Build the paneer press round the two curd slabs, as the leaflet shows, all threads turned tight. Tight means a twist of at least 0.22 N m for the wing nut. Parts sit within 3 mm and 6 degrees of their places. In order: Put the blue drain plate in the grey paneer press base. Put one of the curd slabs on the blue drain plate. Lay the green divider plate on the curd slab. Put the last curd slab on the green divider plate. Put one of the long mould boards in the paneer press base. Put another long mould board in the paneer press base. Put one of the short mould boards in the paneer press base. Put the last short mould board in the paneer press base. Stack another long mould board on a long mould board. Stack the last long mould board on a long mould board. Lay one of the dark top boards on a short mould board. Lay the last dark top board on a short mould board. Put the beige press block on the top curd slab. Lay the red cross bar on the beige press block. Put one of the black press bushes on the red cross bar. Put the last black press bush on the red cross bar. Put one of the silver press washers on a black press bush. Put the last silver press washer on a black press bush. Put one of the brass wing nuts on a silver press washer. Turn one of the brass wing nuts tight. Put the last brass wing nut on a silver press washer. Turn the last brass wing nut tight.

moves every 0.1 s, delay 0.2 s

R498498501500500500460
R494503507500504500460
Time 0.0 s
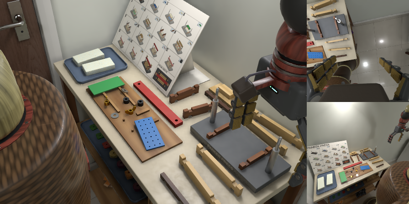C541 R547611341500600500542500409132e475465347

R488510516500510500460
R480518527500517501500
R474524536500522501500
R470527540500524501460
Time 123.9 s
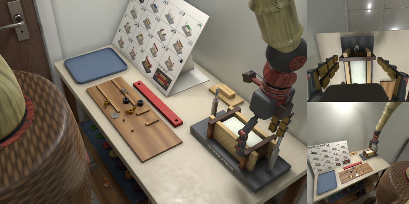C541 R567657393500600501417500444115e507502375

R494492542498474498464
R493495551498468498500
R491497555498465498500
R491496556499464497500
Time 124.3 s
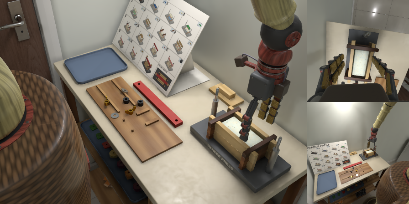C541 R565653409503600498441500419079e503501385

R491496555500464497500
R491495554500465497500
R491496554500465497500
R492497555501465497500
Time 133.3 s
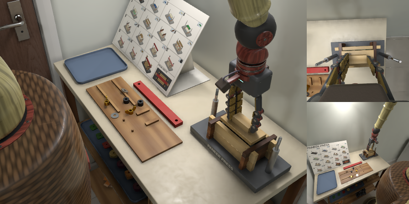C541 R559652404512599507555500416059e498494380

hold
hold
hold
hold
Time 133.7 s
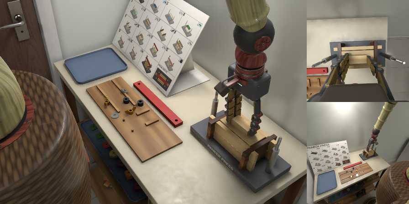C541 R558654404512599508555500416059e498495380

hold
hold
R499498498
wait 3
R499498500500500500510
hold
hold
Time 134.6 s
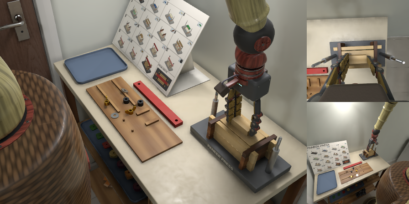C541 R558654404512599508555500416059e498495380

hold
hold
hold
hold
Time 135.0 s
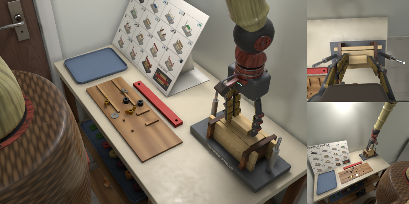C541 R558654404512599507555500416069e498495380

hold
R498487498500500500467
R495477498500501500500
R487476500500505500500
R477486503499510500500
R466497509498516500500
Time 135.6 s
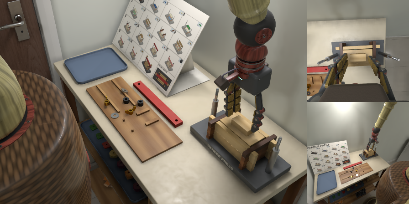C541 R556647404512599507552500415065e494490379

R457505515497522501500
R453509522497527502500
R455509529497530503500
R460510534497531503500
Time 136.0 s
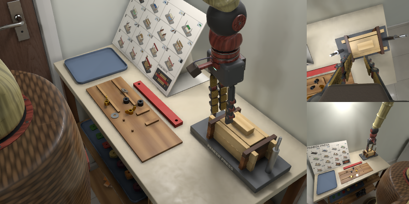C541 R538649412512599499520496402036e487487387

R465511538498532503500
R468511540498533503500
R469510540499533504500
R468510540499533504500
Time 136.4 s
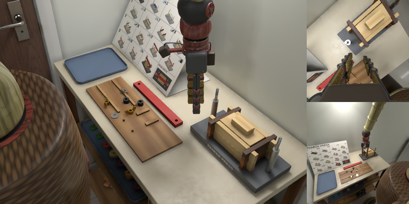C541 R524654429505599490476492403036e481492400

R468510541500533504500
R469510542500533504500
R470510540501532505500
R473511534501528504500
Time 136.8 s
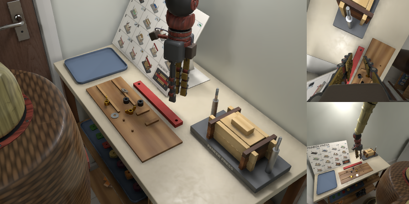C541 R511659446495599488435488425036e478499412

R478512527502522503500
R485514516502514502500
R492514506502507501500
R498509500
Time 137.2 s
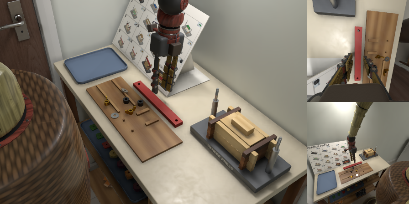C541 R503665457489599491418486445036e476505420

hold
hold
hold
R498508498
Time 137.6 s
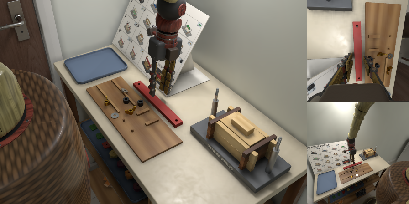C541 R503667457489599492417486445036e477507420

R497517497
R497519496
R499512498
R498509497
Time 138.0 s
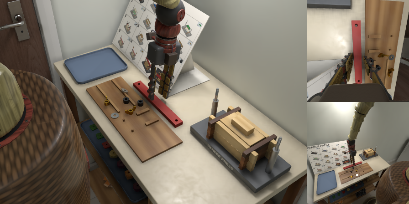C541 R502673456488599492418486445036e478512422

R498508498
R498506498
R499504499
hold
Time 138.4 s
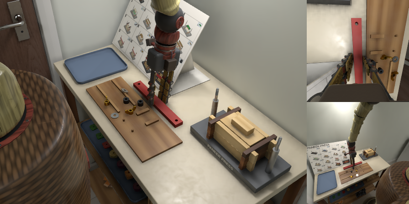C541 R502677456488599492417486445036e478515423

hold
R499498498500500500486
hold
R500499499
R500499499
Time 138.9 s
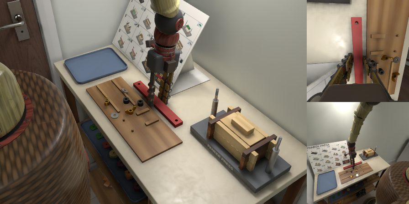C541 R502677456489599492417486445036e478515423

hold
hold
hold
hold
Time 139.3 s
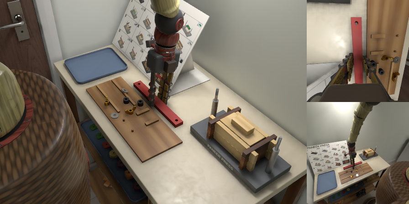C541 R502677456489599492417486445030e479515423

hold
hold
R500486499
R502473499
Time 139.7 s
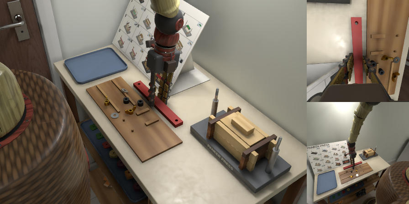C541 R502677456489599492418486445030e478515423

R507458496
R509452489
R515452482
R519457475
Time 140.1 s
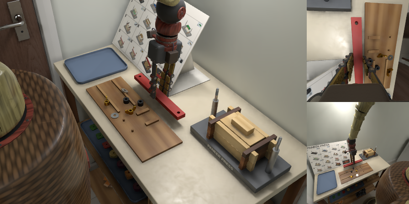C541 R505661453489599493417487445030e476504418

R523465467499501501500
R526472462
R528477459
R531479460
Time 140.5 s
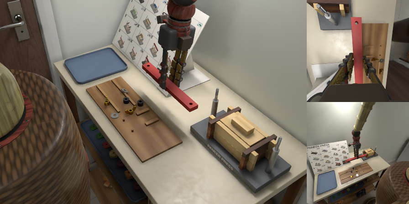C541 R514648440488599493417486446030e478492406

R533480461
R536481463
R539481467
R541481470
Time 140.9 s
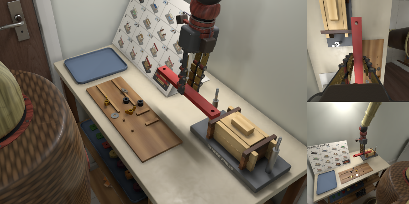C541 R528640424488599493417486446030e483488395

R543482472
R544482474
R543483475500500499500
R540484477
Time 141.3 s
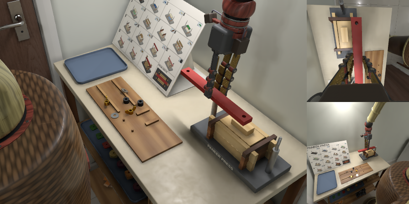C541 R546633413487599492417485446030e489487387

R533489480
R524495485
R513504490
R505509495
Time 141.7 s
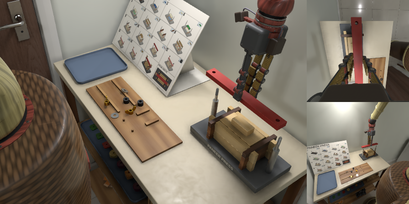C541 R558630406488599493417486446030e495489382

R500510497
R499507498
R499505499
R499503499
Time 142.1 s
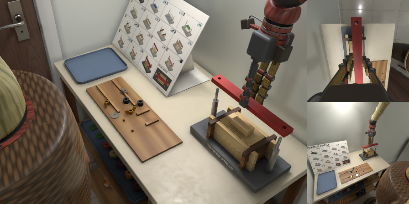C541 R559634405488599492417486446030e497491382

R499501499
hold
hold
R499501499
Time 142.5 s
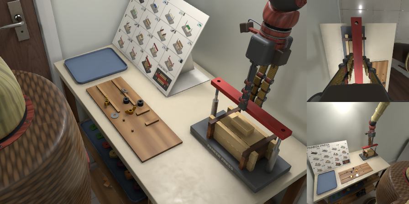C541 R559636405488599492417486446030e497492382

R499503499
R499504499
R500503499
R500505499
R499506499
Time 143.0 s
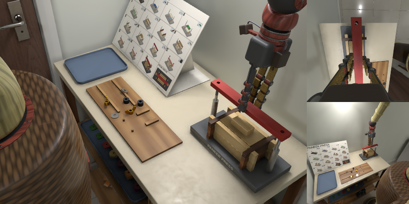C541 R559637405488599492417486446030e498494382

R499504499
hold
hold
hold
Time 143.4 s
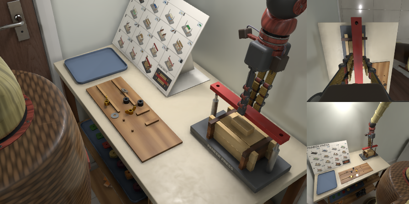C541 R559640405488599492417486446030e499495383

R499502500497500501500
R500506501494500501500
R500509502495500501500
R500509501
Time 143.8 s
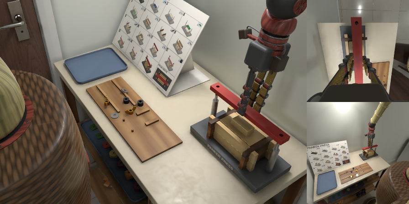C541 R559641405487598488417483447030e500497385

R499509500
R499509499
R499509498504500499500
R498507497506500498500
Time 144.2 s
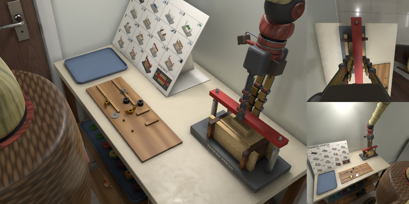C541 R560646405487598487417482447030e502501386

R498504497505500498500
R499502498
R499503499
R500503499
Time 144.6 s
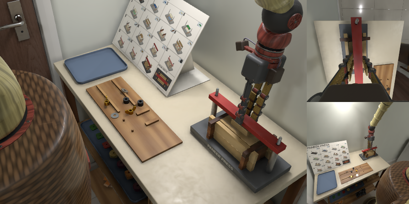C541 R559649405489599492417487446030e502500384

hold
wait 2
R499499498500500500510
R499499498500500500508
hold
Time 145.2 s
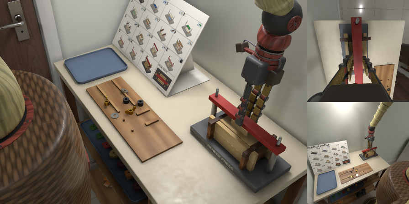C541 R560649405489599492417486446030e502501384

hold
hold
R499498499
hold
hold
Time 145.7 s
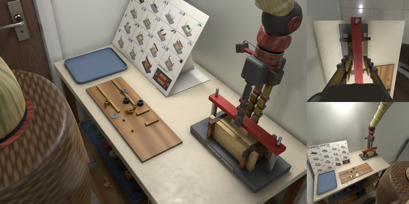C541 R559650405489599492417486446038e502501384

hold
R501485500
R502471501500500500492
R502463502
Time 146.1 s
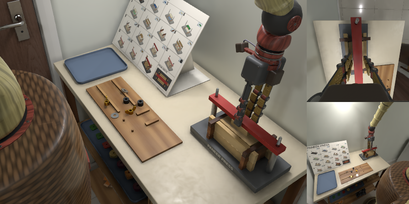C541 R559648405489599492417486446038e502500384

R498467503500499500500
R488480506501497500500
R477495510501495500500
R463508513501493499500
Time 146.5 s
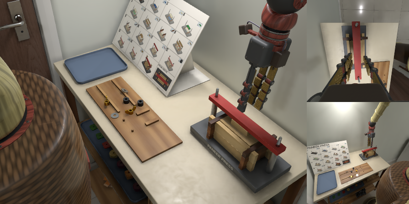C541 R559636407490599493418487444036e497492383

R454512517501491498500
R448515518501489498500
R448516519502489499500
R449517521502489499500
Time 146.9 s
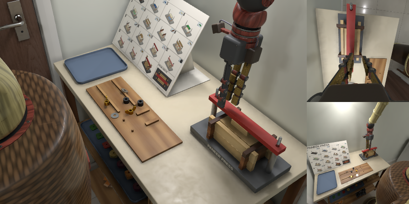C541 R541641414493599492425490434030e489489388

R451517522502490499500
R452517524502489499500
R453517526503489499500
R455518529503488500500
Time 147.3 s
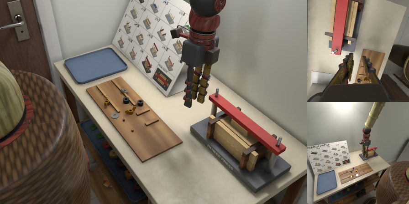C541 R519649425497600494438493422030e480489396

R456519531503488500500
R458519534503488499500
R460519534503488499500
R464517533503489500500
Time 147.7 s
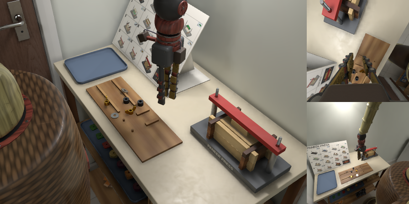C541 R503657437499600496450496413030e473492407

R468515531503490500500
R476511524503492500500
R483508515502495500500
R492503507
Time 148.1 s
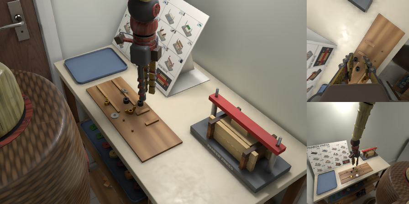C541 R490664450500600498463499407030e466498417

R498500502501499501500
hold
R500498498501500500500
hold
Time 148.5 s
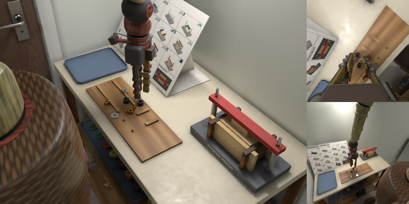C541 R488665452500600499466499406030e465499418

hold
R500495499500496500500
R500492499500491500500
R500490499500487500500
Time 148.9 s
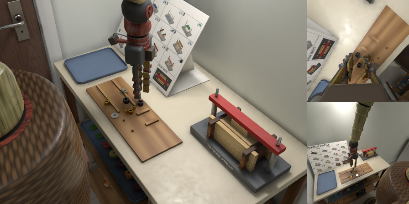C541 R488664452500600500469500405030e465498418

R499490499500486500500
R499493499500487500500
R500498499500490500500
R500505499500494500500
